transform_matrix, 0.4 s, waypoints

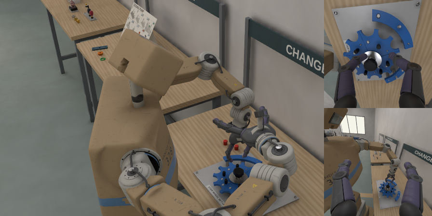R 321 -86 638, -29 95 -7, 96 29 2, 126, tips 0 -74 146, 0 74 147. L 386 324 133, -2 3 -100, 92 39 0, 52, tips 0 34 146, 0 -34 147. Base. Camera 144 -1128 1365, -4 84 -55, 100 0 -7
right matrix: -0.044 0.956 -0.290 0.321 0.059 0.292 0.955 -0.086 0.997 0.025 -0.069 0.638; gripper: 0.126; thumb: 0.000 -0.074 0.146; index: 0.000 0.074 0.147
left matrix: -0.394 0.919 -0.016 0.386 0.918 0.395 0.027 0.324 0.031 -0.005 -1.000 0.133; gripper: 0.052; thumb: 0.000 0.034 0.146; index: 0.000 -0.034 0.147
base: 0.000 0.000 0.000

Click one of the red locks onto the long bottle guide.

right matrix: -0.044 0.956 -0.290 0.321 0.058 0.292 0.955 -0.086 0.997 0.025 -0.069 0.638
left matrix: -0.942 0.318 -0.102 0.391 0.317 0.948 0.026 0.370 0.106 -0.008 -0.994 0.132; gripper: 0.037; thumb: 0.000 0.026 0.146; index: 0.000 -0.026 0.147
